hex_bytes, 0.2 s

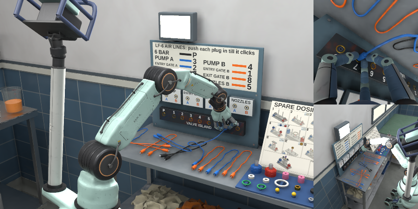R 308 711 1717, 24 84 49, -90 0 44, 13, tips 0 -27 142, 7 4 146, -8 0 147. Base. Camera 1677, -1 32 95, 100 3 0

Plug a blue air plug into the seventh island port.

800800800800800800ECA80080E8047EE7DC7F281D7D87DE800800800
